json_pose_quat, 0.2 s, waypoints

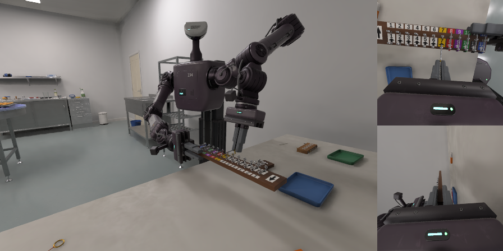R 467 382 84, 17 99 0, -5 1 -100, 12. L 389 473 105, 26 -4 -97, -17 -98 -1, 2. Camera 849 722 295, -69 -69 -23, -70 71 -2
{"right": {"position": [0.467, 0.382, 0.084], "rotation": [0.707, -0.701, 0.077, -0.044], "gripper": 0.012}, "left": {"position": [0.389, 0.473, 0.105], "rotation": [0.007, 0.988, -0.086, 0.130], "gripper": 0.002}}

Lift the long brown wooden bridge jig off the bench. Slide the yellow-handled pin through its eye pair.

{"right": {"rotation": [0.709, -0.699, 0.077, -0.044], "gripper": 0.000}, "left": {"position": [0.399, 0.471, 0.103], "rotation": [0.009, 0.988, -0.082, 0.133], "gripper": 0.004}}
